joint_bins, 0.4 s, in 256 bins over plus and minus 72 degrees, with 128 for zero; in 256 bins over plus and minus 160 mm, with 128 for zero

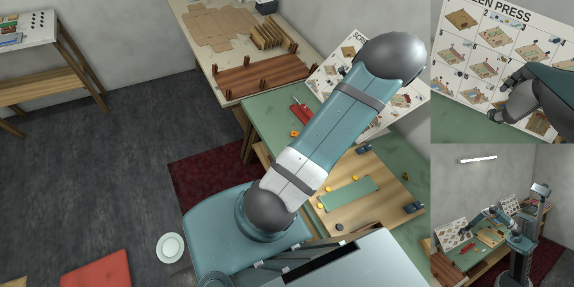R joints 64 44 94 -1 36, 388 -590 111, 41 -1 -91, -4 -100 0, 28, tips 15 18 124, 15 76 125, 6 44 74. Torso joints 695. Base. Camera 3 149 766, 47 -18 -87, -35 -94 0

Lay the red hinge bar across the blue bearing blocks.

128 128 128 128 128 74 128 128 128 128 128 128 128 128 128 128 155 128 128
